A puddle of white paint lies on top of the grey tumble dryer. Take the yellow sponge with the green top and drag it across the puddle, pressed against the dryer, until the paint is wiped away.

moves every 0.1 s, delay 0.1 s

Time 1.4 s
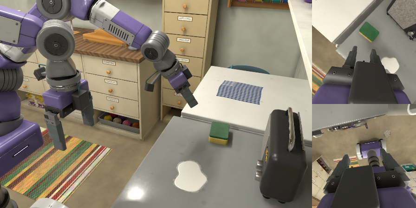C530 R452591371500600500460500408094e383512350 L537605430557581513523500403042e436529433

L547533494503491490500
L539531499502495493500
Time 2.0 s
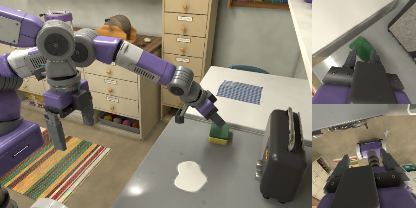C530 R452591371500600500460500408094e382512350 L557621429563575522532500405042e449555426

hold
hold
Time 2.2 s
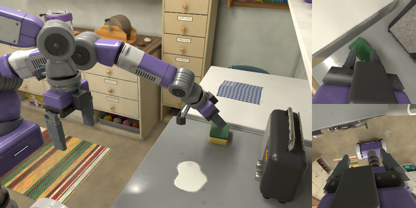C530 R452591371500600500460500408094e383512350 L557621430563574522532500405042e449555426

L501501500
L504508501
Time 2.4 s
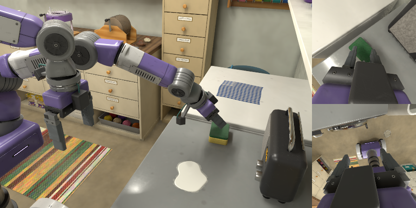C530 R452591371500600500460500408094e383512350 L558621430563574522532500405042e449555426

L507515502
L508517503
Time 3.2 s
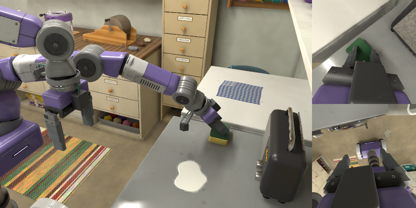C530 R452591371500600500460500408094e383512350 L561628431565574517525500403042e452564428

L500503499500521501500
L500503498500524501500
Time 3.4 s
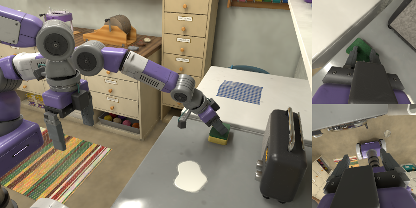C530 R452591370500600500460500408094e383512350 L561629431566574510515500401039e452562431

L500503498500524500500
L500503498500524500500
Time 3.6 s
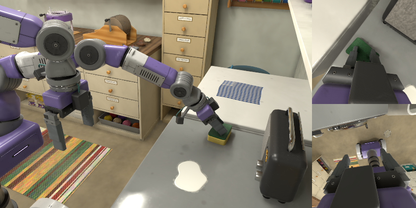C530 R452591371500600500460500408094e383512350 L561629430567574496493500400039e451562441

L500502497500524500500
L500502498499520500500
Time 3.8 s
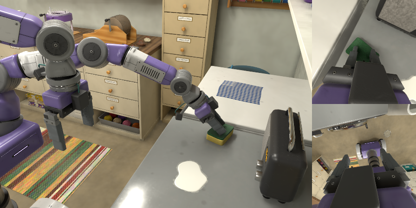C530 R452591371500600500460500408094e383512350 L561629430566574487481501402039e451563444

L499501499499514501500
L497496500500508501500
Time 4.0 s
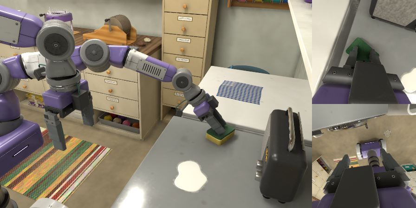C530 R452591371500600500460500408094e383512350 L561628429563574477466500406039e451569449

L496491500500502500515
L495486500500492501500
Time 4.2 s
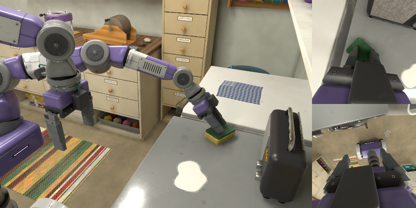C530 R452591371500600500460500408094e383512350 L561627430563574476464500407039e451567451

L494485500499482502530
L494489499499477502500
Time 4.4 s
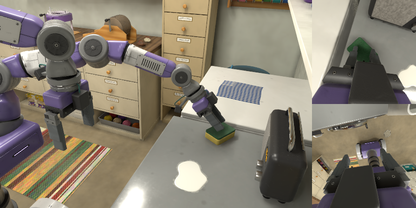C530 R452591371500600500460500408094e383512350 L559624430564575484476499403046e450560448

L495495500499475502539
L496498501499474502500
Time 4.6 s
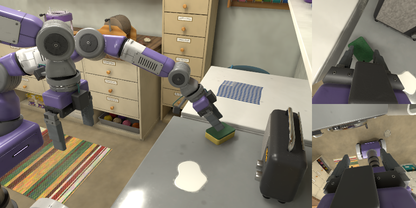C530 R452591371500600500460500408094e383512350 L558623430565576495494498400075e449555442

L496498501498475502519
L496499499498479502500
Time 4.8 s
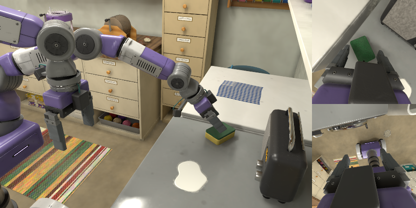C530 R452591371500600500460500408094e383512350 L557622430564577506513497401094e449553435

L497499499499483501500
L498500500500490501500
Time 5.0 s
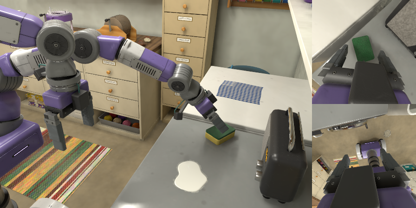C530 R452591371500600500460500408094e383512350 L557622430562577513526496404094e449554430

hold
hold
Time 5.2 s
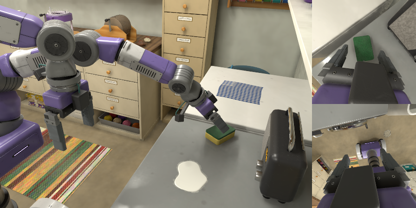C530 R452591370500600500460500408094e383512350 L556622430561578515529496404094e449554429

hold
L503507500500500500497
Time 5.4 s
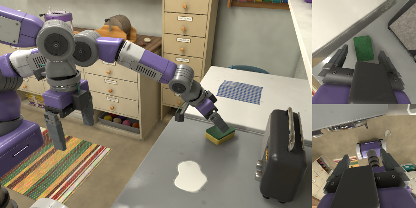C530 R452591371500600500460500408094e383512350 L556622430561578515529496404094e449554429

L506515500500500500492
L509522501
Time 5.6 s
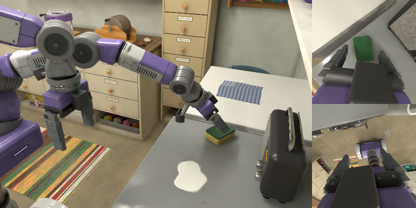C530 R452591371500600500460500408094e383512350 L557624430561578515529496404093e450556429

L510522501500501500500
L508518501
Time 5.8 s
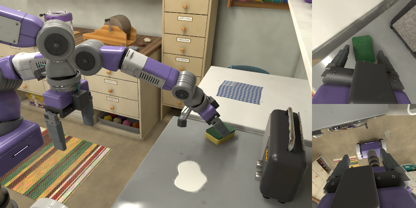C530 R452591371500600500460500408094e383512350 L559628430561578515529496404086e451561429

L505512500
L503506500
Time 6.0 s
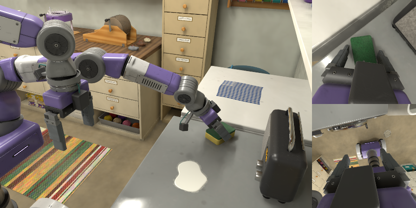C530 R452591371500600500460500408094e383512350 L561632430561578515528496404086e453569429

L501502500500500499497
hold
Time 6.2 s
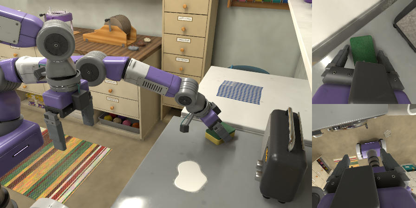C530 R452591371500600500460500408094e383512350 L561633430561578515528496404086e453570429

hold
L500500500500500500460
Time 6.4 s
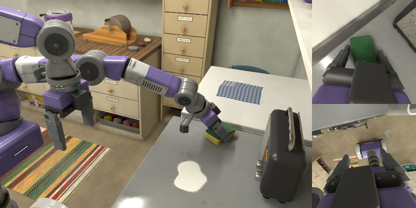C530 R452591371500600500460500408094e383512350 L561633430562577515528496404083e453570429

L500500500500500500460
L500500500500500500490
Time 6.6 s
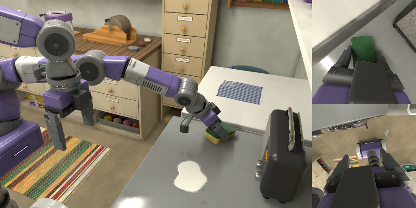C530 R452591371500600500460500408094e383512350 L561633430562577515528496404055e453569429

L500500500500500500490
L500502500500500501490
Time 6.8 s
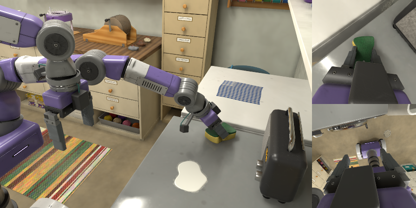C530 R452591371500600500460500408094e383512350 L561633430562577515528496404045e453569429

L500502500500500501490
hold
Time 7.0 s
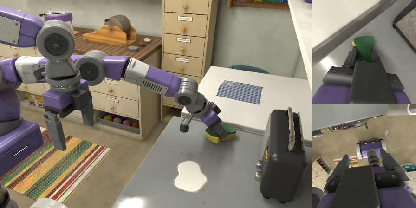C530 R452591371500600500460500408094e383512350 L561632430561577515528496404037e453570429

hold
hold
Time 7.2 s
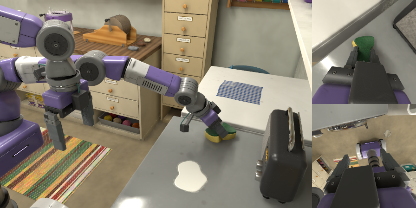C530 R452591371500600500460500408094e383512350 L561632430561577515528496404037e453570429

hold
hold
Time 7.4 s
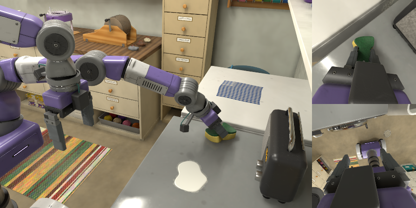C530 R452591371500600500460500408094e383512350 L561632430561577515528496404037e453570429

L500500500500500500500
hold
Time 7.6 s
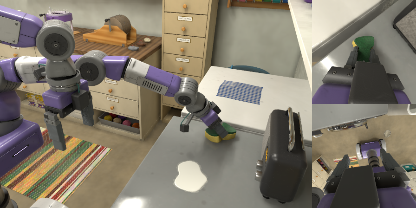C530 R452591371500600500460500408094e383512350 L561632430561577515528496404037e453570429

hold
hold
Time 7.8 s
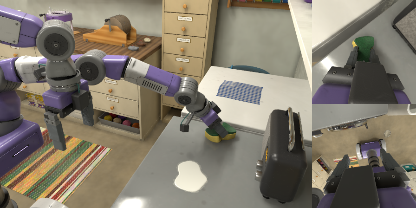C530 R452591371500600500460500408094e383512350 L561632430562577515528496404037e453569429

hold
hold
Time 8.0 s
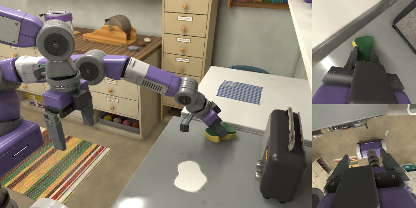C530 R452591371500600500460500408094e383512350 L561632430562577515528496404037e453569429

hold
hold
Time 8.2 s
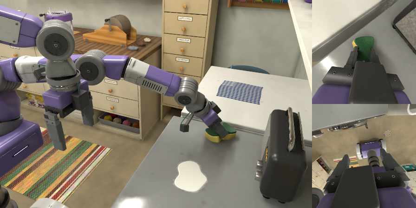C530 R452591371500600500460500408094e383512350 L561632430562577515528496404037e453569429

hold
hold
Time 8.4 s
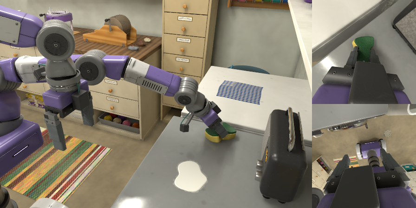C530 R452591371500600500460500408094e383512350 L561632430562577515528496404037e453569429

hold
L500503500
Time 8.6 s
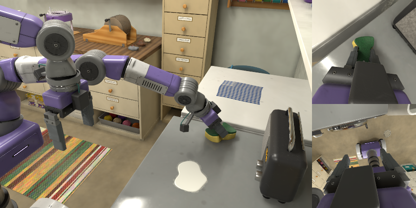C530 R452591371500600500460500408094e383512350 L561632430562577515528496404037e453569429

L500504500
L500504500
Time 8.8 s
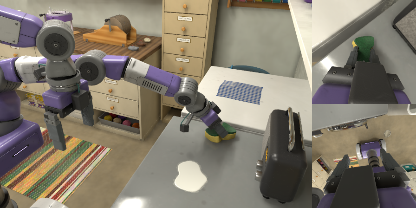C530 R452591371500600500460500408094e383512350 L561632430562577515528496404037e453570429

hold
hold
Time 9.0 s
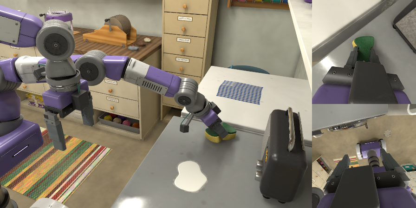C530 R452591371500600500460500408094e383512350 L561633430562577515528496404037e453570429

L499493499
L497484495500502501500
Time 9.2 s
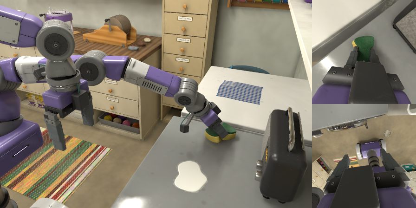C530 R452591371500600500460500408094e383512350 L561632430562577515528496404037e453570429

L490481479500508500500
L480486462500514500500
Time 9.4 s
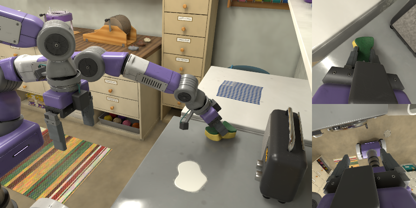C530 R452591371500600500460500408094e383512350 L559628426562578512523496403036e451562429

L473492451500518500500
L472497448500519500500
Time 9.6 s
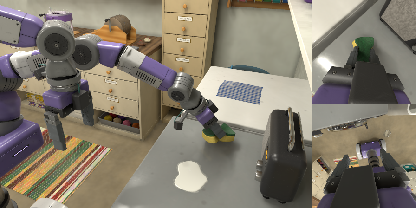C530 R452591371500600500460500408094e383512350 L554626416563577504510496401036e448552427

L472500447500519501500
L471500446500520501500
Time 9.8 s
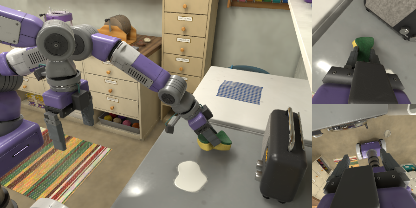C530 R452591371500600500460500408094e383512350 L548626405563578495496496400036e446547425

L470500446499520500503
L471500446499519500500
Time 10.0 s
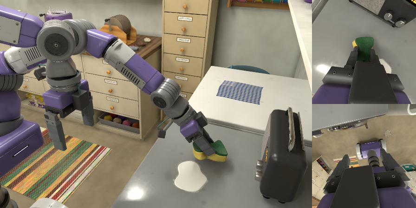C530 R452591371500600500460500408094e383512350 L541626393562577485481496402036e444543424

L471500446500519501500
L471501447500520501497
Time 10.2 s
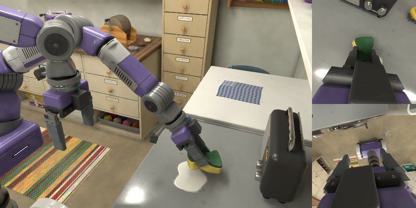C530 R452591371500600500460500408094e383512350 L535626381559578477468496405041e443541423

L471502447500520500500
L473504450500519500500
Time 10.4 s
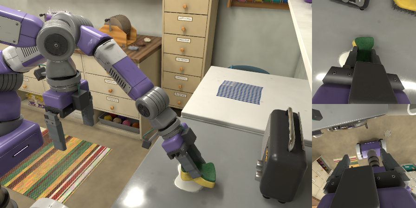C530 R452591371500600500460500408094e383512350 L530626373555578470457496410041e443541423

L480511464500513500500
L491519483499506500500
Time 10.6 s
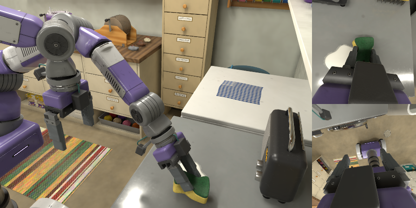C530 R452591370500600500460500408094e383512350 L524628361551578463445497417039e443542421

L497521495
L500516500
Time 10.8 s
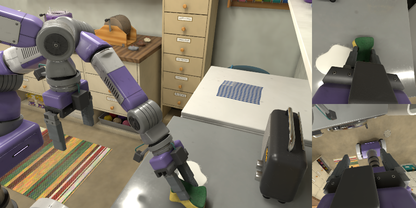C530 R452591371500600500460500408094e383512350 L523632360550577461443496418039e444545420

L499510500
L500507500501500501500
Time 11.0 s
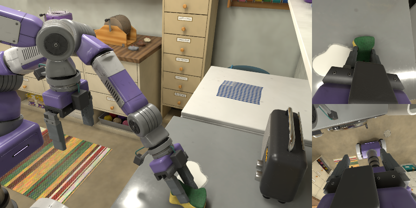C530 R452591371500600500460500408094e383512350 L523633360551577461443496418040e444545419

L500506501
hold
